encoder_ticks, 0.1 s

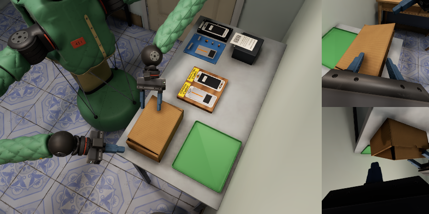R joints 93 69 -86 123 88 -33 1, 741 -214 140, 56 68 -48, -80 60 -9, 0. L joints 122 42 -116 131 -124 37 50, 669 -9 119, 54 -56 -62, -81 -54 -22, 64. Torso joints 458. Base. Camera 1064 -232 996, -37 26 -89, 66 75 -6
3104,2836,1066,3451,3046,1671,2058,0,3431,2523,725,3539,632,2470,2622,64,458,0,0,2048

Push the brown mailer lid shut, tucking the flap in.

3104,2805,1082,3394,3213,1597,1867,0,3421,2524,722,3534,679,2448,2613,63,457,0,0,2048
